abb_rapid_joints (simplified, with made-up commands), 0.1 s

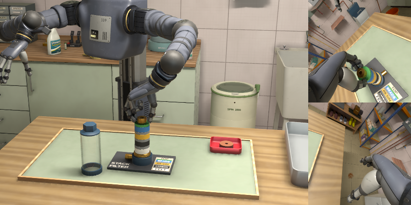R joints 80 15 -71 92 -135 94 -112, 594 7 241, 0 0 -100, 100 0 0, 96, tips 15 -12 123, 21 106 124, 4 106 125, -13 107 122, -28 104 102. L joints 94 64 -105 43 136 -87 -97, 530 540 176, -1 1 -100, -30 95 1, 35, tips 15 -22 125, 24 -72 126, 6 -72 125, -10 -42 57, -22 -41 52. Torso joints 750. Base. Camera 1605 1353 693, -77 -55 -33, -58 81 0
T_ROB_R: MoveAbsJ [80.3,14.6,-71.2,92.0,-134.7,94.1,-112.0], v10, fine, tool0;
T_ROB_R: g_MoveTo 96.0;
T_ROB_R: Set_thumb [15.0,-12.0,123.1];
T_ROB_R: Set_index [21.1,105.6,124.2];
T_ROB_R: Set_middle [4.0,106.3,125.3];
T_ROB_R: Set_ring [-12.5,106.7,121.6];
T_ROB_R: Set_little [-28.2,104.4,102.2];
T_ROB_L: MoveAbsJ [93.9,63.8,-105.4,43.3,136.4,-87.0,-97.0], v10, fine, tool0;
T_ROB_L: g_MoveTo 35.2;
T_ROB_L: Set_thumb [15.2,-21.7,124.5];
T_ROB_L: Set_index [24.2,-72.1,125.7];
T_ROB_L: Set_middle [6.0,-71.7,125.2];
T_ROB_L: Set_ring [-9.9,-42.0,57.2];
T_ROB_L: Set_little [-22.0,-41.3,51.7];
Set_torso [750.0];
Set_base [0.0,0.0,0.0];

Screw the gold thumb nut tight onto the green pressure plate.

T_ROB_R: MoveAbsJ [80.3,14.6,-71.2,92.0,-134.7,94.1,-112.1], v10, fine, tool0;
T_ROB_L: MoveAbsJ [98.6,75.1,-107.4,63.3,130.1,-66.6,-69.4], v800, fine, tool0;
T_ROB_L: g_MoveTo 39.4;
T_ROB_L: Set_thumb [15.3,-19.0,124.5];
T_ROB_L: Set_index [24.2,-74.1,125.7];
T_ROB_L: Set_middle [6.0,-74.0,125.2];
T_ROB_L: Set_ring [-9.9,-41.0,63.2];
T_ROB_L: Set_little [-22.0,-40.3,55.7];
